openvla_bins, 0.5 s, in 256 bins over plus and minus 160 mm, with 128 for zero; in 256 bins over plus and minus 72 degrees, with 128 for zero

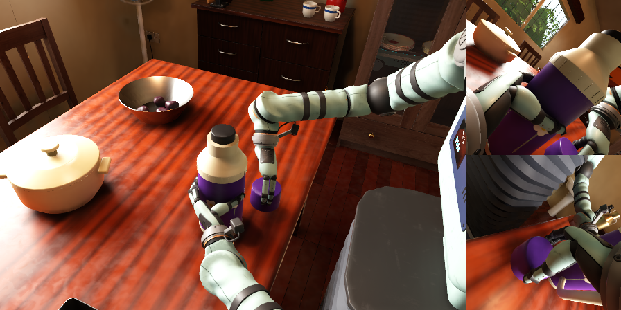R 85 88 867, -4 78 62, -3 62 -78, 69, tips 13 -3 105, 18 79 105, 3 79 105. L -26 76 776, 44 -57 69, 90 30 -32, 81, tips 13 11 102, 18 -98 99, 4 -99 101. Base. Camera 674, 4 -78 -63

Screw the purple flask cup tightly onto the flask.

131 59 73 128 115 117 172 127 128 128 128 128 128 128 128 128 128 128 128 128 128 128 255 128 128 128 128 128 128 128 128 128 128 128 128
